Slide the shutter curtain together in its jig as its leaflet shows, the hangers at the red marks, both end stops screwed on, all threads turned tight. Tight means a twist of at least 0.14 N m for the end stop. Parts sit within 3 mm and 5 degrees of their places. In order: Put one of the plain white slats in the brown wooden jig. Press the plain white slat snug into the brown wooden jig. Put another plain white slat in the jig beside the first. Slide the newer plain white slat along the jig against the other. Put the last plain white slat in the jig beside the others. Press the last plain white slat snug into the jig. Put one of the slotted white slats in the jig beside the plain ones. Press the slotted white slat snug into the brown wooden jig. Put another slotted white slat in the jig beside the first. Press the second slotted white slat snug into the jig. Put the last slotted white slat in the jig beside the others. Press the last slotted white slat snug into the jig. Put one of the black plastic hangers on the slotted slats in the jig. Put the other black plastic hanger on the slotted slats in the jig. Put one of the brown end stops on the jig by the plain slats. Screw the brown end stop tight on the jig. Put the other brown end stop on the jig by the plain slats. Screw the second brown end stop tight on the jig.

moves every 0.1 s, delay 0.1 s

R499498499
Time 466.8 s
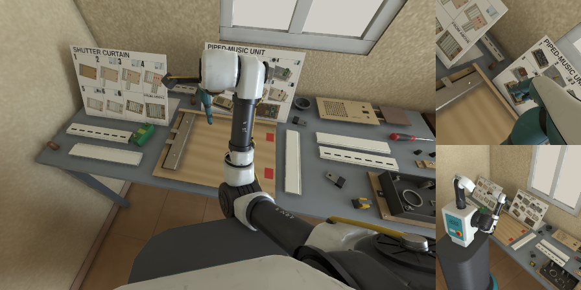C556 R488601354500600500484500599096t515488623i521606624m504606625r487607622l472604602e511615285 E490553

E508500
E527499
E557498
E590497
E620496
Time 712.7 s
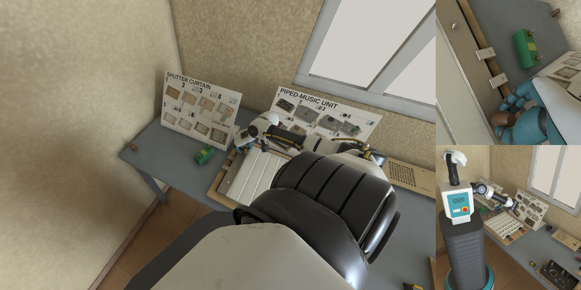C554 R527679371522597511403520516019t516527624i524562625m506559625r490543556l478542551e582598302 E458554

R500500504501543501500
R500500504501544500500t502521494m500491496
R501500504501547499500
R501500503500550499500
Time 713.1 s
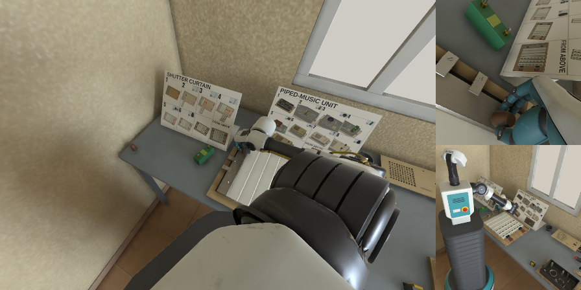C554 R527679372524597499425519564019t516526624i524562625m506558625r490543556l478542551e581603297 E458554

R502500503500553500500
R503500503501556500500
R503500502501557499500
R504500502500558499500t501522493m499493497
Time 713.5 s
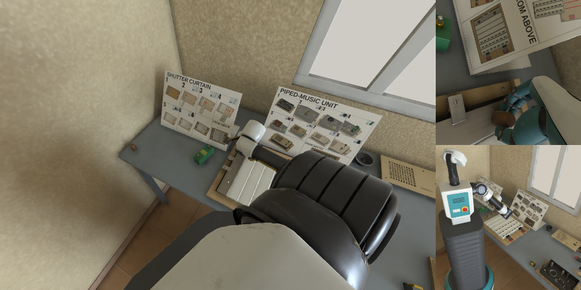C554 R528679372516597483489519598019t516526624i524561625m507558625r490543556l478542551e572614291 E458554

R504500501500558499500
R504500500500559499500
R504500499500558499500
R504500498500556499500t502518495i499492497m500494497
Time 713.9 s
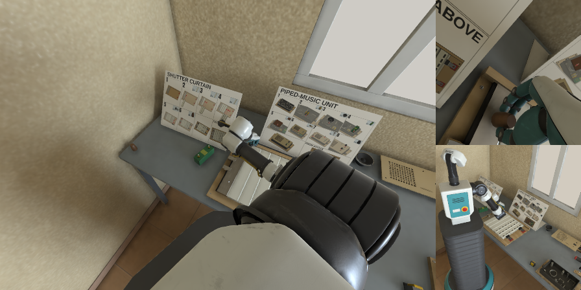C554 R529679371498597476563519575019t514525624i524560625m506558625r490543556l478542551e557623293 E458554

R503500498500538499500t501507499i500497499m500498499
R502499499500517499500t501500500i500502500m500501500
Rt502498500i500504500m500503500
Rt502496499i500506500m500505500
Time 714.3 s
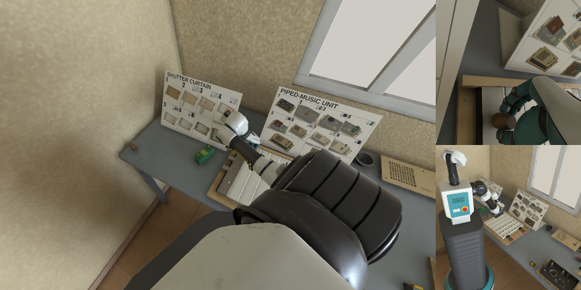C554 R530679371489597479589519541022t513523625i524561625m506559625r490543556l478542551e549623297 E458554

Ri500507500m500509500r500499502l500499501
Rt502500500r500498506l501498505
Rt501502501m500505501r500499504l500499504
R498499499500498500500r500497504l501498504
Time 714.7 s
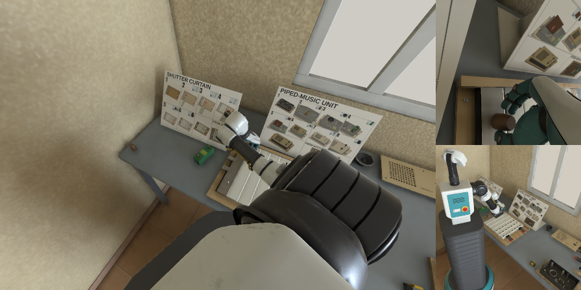C554 R530679371489597479589519541033t515520624i524568625m506567625r490541560l478540554e549624297 E458554

R499499499503480503500t500502500r500498504l501498503
R499499499507458507500l501499503
R500498498509444509500t500502500
R499498498509441510500t500503500r500500502
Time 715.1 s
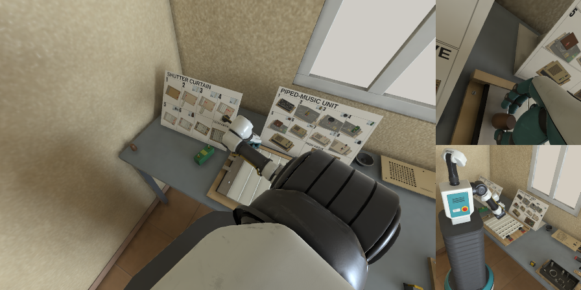C554 R530679371492598481558520579032t515522625i524568625m506569626r490539564l479538558e563620291 E458554

R498498498508442509500r500501502l500500501
R498498499508442509500
R497497499507449507500t500501500
R498497499506456506500
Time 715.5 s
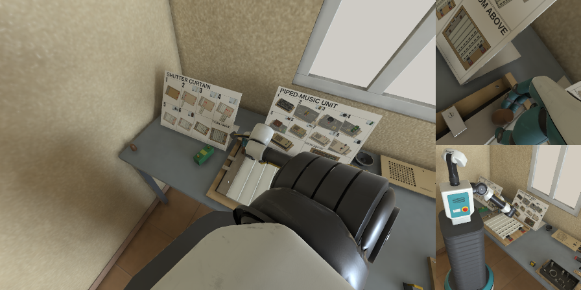C554 R529679371494599485491514599030t515524625i524568625m506569626r490540566l479539559e580607291 E458554

R497498499505460505500
R498498500504464504500
R499498500504468503500
R499498500503471503500
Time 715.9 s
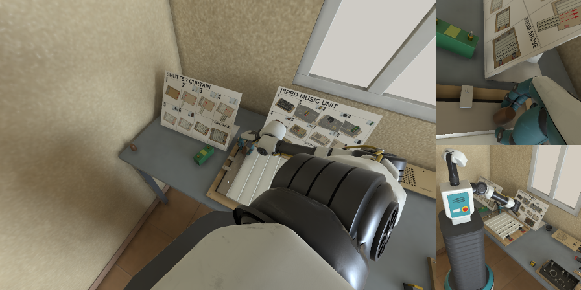C554 R529679370495599489436506577029t515524625i524569625m506569626r490540566l479539559e588593299 E458554

R499498500503473503500
R498498500503473502500
R499498499502472501500
R498497498502471502500
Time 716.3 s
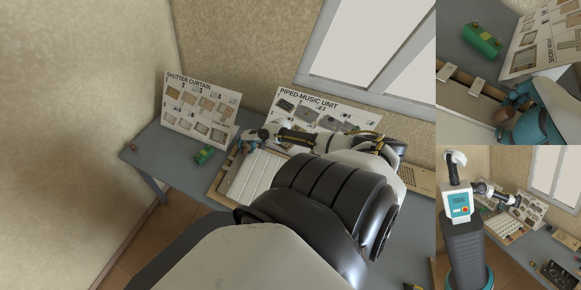C554 R529679371496600491414501552030t515524625i524569625m506569626r490540566l479539559e587589304 E458554

R498497498503471502500
R498498498503466502500i499499501
R498499499504456501500
R497498499504448501500
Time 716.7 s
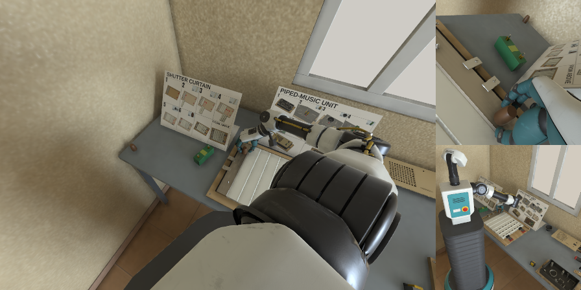C554 R529679370497600494400497509030t515524625i524570626m506569626r490540566l479539559e582592308 E458554

R498498499504444501500
R498499499503443500500
R498499498503442499500i501499499
R498498498503448498500
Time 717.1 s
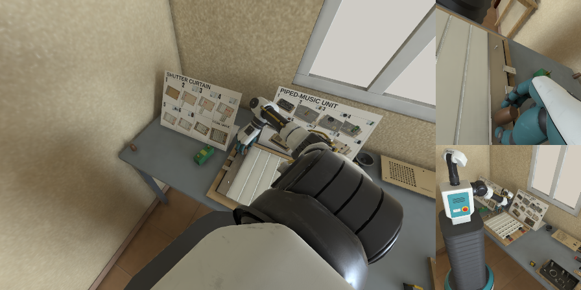C554 R528679370498600499431498428029t515524625i523569626m506569626r490540566l479539559e557606317 E458554

R499497498502469498500
hold
R501499498500498498500
R501499498
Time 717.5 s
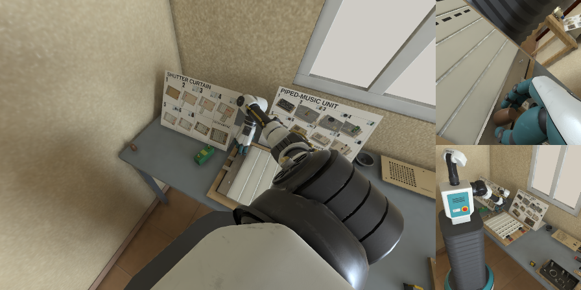C554 R528679370499600500453500412029t515524625i524568625m506569626r490540566l479539559e550608319 E458554

hold
hold
Rt500503500i500498500m501497500
Rt500506500i500495500m501494500
hold
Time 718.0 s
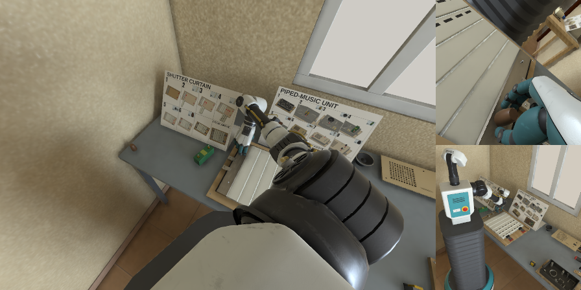C554 R528679370500600500454500411028t515525625i524568625m506568626r490540566l479539559e549609319 E458554

Rt500505500i500498500m500500499
Rt500502500i499499500m499497499
Rt501510497i499495499m499493498r500500498l500501499
Rt501515495i499492498m500490497r500500497l501500497
Rr500500497l501501497
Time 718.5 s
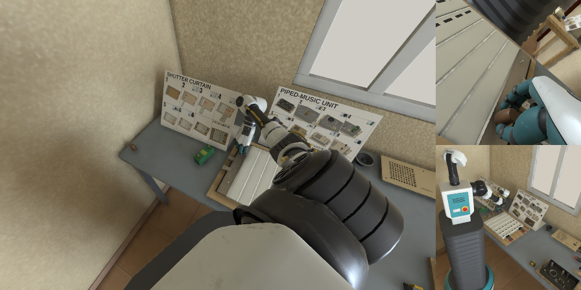C554 R528679370500600500453500411020t515530624i524565626m506565626r490540565l479539558e549609319 E458554

R500498499500501500500t501515495i499491497m500490496r500500497
R500499499501518500500t501514496r500500497l500500498
R500499500501542500500i498492498r500500497l500500498
R501498499501555500500t501516495i498491498r500500497l500500498
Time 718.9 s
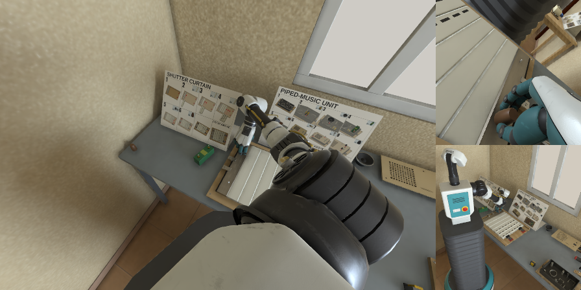C554 R529679370500600500446500416019t515531624i525564625m507565626r490540562l479540556e551608318 E458554

R501498500500554501500t501518494i498490497m499489496r500501497l500501498
R500498500500551501500t502520493i498489496m499488495l500501498
R499498500501546500500t503520493m499487495r500501498l500501498
R499498500501542500500
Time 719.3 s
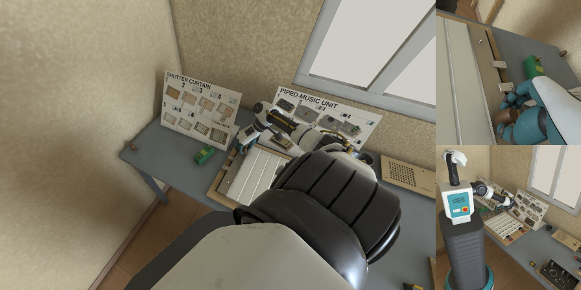C554 R528679370500600499402500482018t515531624i524564625m506565626r490541558l479540552e578596309 E458554

R500498501501540500500t502520493r499501498l500501499
R500498501501535500500
R500498501501531500500
R499498501501528500500
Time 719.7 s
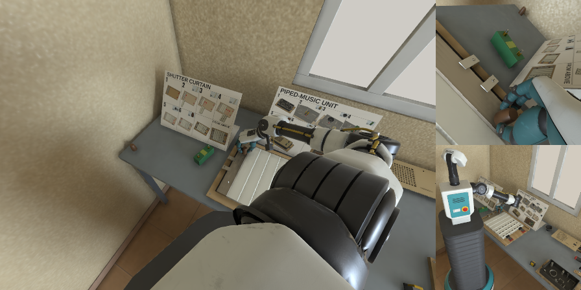C554 R528679370501600499404501529018t516531624i524564625m506564625r490542556l478541551e586590306 E458554

R499498501501527500500
R499498501501527500500
R499498501501528500500
R499498501501529500500t499521493i498488497m500490496r500501500
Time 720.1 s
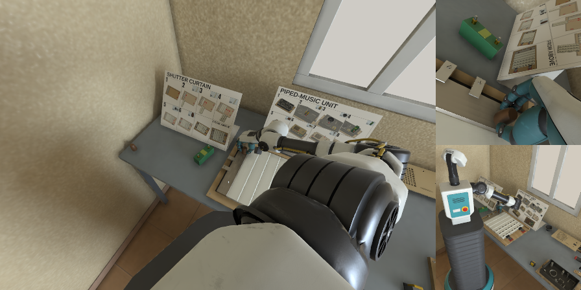C554 R528679370500600499422501563018t517531624i524564625m506563625r490542556l478542551e588592299 E458554

R499498501501530500500
R499498501501533499500
R499498501500542499500
R500498501500551499500
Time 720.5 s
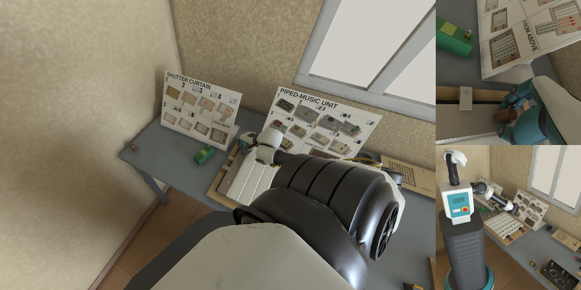C554 R528679370500600500455500589018t516530624i525563625m506563625r490543556l478542551e586601290 E458554

R500498502501558499500
R500498502501561499500
R500498501501563499500
R501498501500564499500
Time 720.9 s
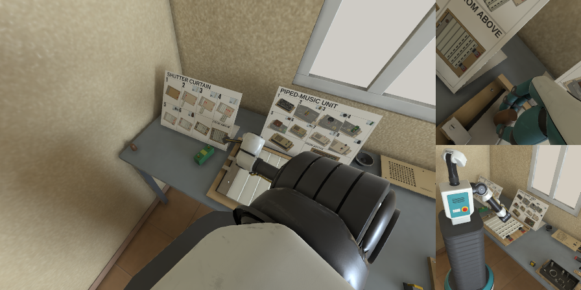C554 R528679371499600500540501592018t515529625i525562625m506562625r490543556l478542551e563623282 E458554

R501498501500565498500
R500498501499563498500t502520494i498493497m500493497
R500498500499544498500t501509498i499498499m500497499
R500498500500520499500t502500500i500501500m500501500
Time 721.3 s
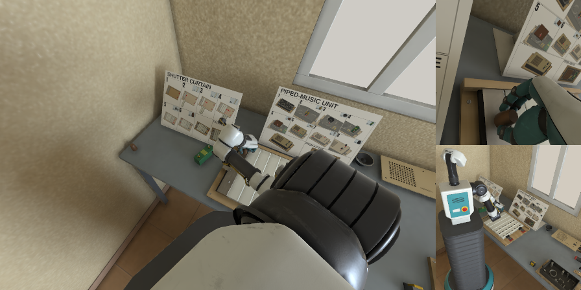C554 R529679371499600500593501537018t513529625i524561625m506562625r490543556l478542551e544628290 E458554

R501497499500505499500t502497500i501503500m500502500
Rt502496500i501506501m500504500
Rt502497500i500506501m500505500r500499502l501498502
Rt502499499i499504500r500498506l501497503
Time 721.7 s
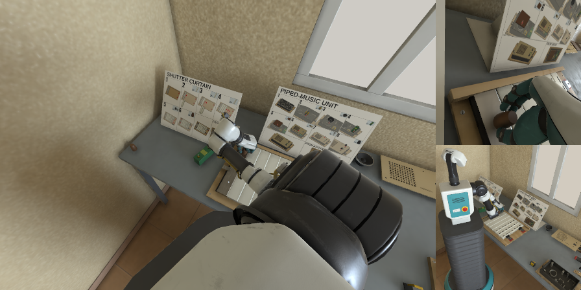C554 R529679370500600500598500520026t513524625i525565625m506565625r490543556l478542551e540628293 E458554

Rt502500500l500499505
R499499499500498500500t501501500l500500503
R499499499500480500500r500500502l500500502
R500499499500456500500t500501500r500500502l501500502
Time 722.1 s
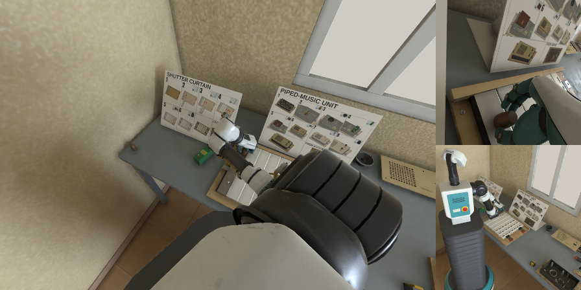C554 R529679370500600500598500521030t515524625i524569625m506569625r490541562l478540556e540628292 E458554

R501499499500441500500r500500502
R500498499500437500500r500500502l500500502
R500498499501436500500r500500502l500500502
R499498499501436501500
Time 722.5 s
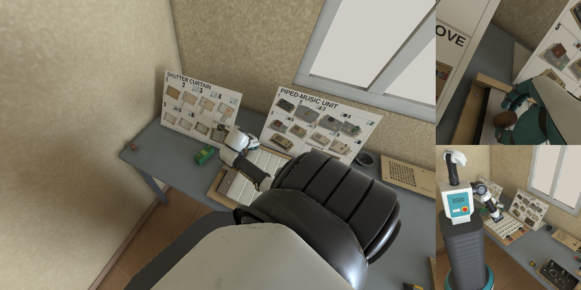C554 R529679371501600500550500586030t515524625i524569625m506569625r490541565l478539558e565622282 E458554

R498499499500438501500t499501500
R498498499499440501500t500501500
R498498499500448501500
R498497500500458501500
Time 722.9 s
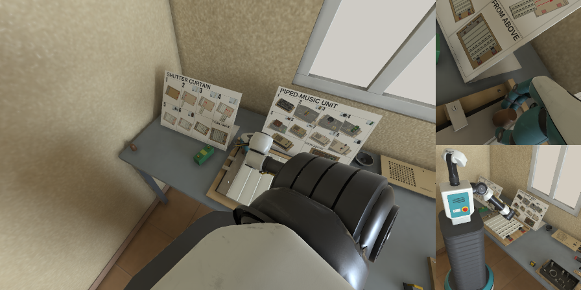C554 R528679370501600499477501597029t515525625i524569625m506569625r490541566l478539559e581608286 E458554

R499498500500466501500
R499498501500470501500
R499498500500472500500
R499498500500473500500
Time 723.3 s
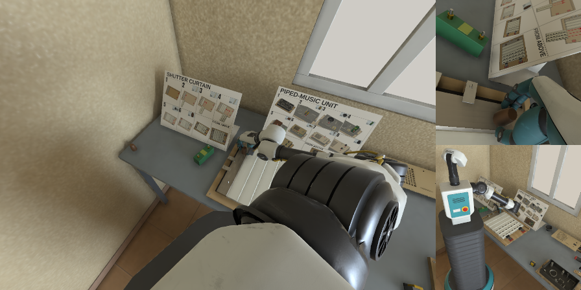C554 R528679370500600500431500573029t515525625i524569625m506569625r490541566l478539559e588595295 E458554

R500498500500474500500
R499498500500474500500
R498498499500472500500
R498498498499469500500
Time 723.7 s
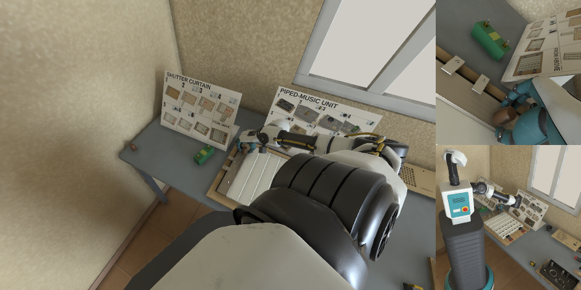C554 R529679371501600501410500543029t515525625i524569625m506569625r490541566l478539559e587589303 E458554

R498497499499464500500
R498498499499461500500
R498498499500458500500
R499499499500454500500
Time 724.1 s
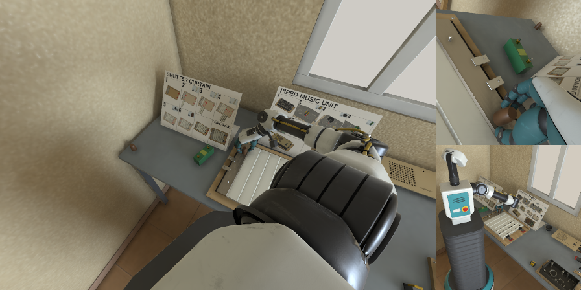C554 R528679371500600500400500496029t515525625i524569625m506569625r490541566l478539559e580595309 E458554

R499499499500450500500
R499499498499444499500
R498499498499444498500
R498498498499462498500
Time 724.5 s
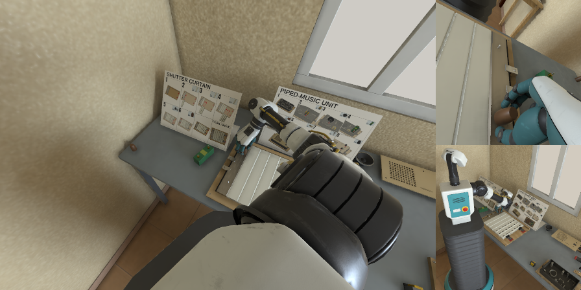C554 R528679370499600501434500425029t515525625i524569625m506569625r490541566l478539559e553608318 E458554

R499498498499484498500
hold
hold
hold
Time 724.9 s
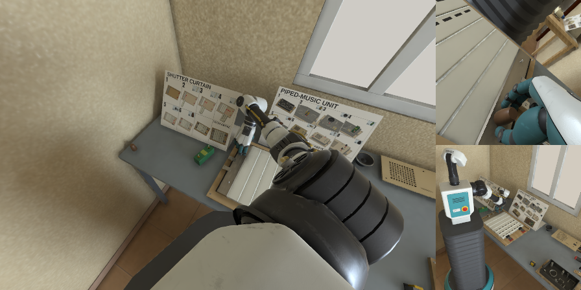C554 R529679370500600500453500412029t515525625i524569625m506569625r490541566l478539559e549609319 E458554

hold
Rt500506500i500496500m500495500
hold
Rt500505500i500496500m500495500
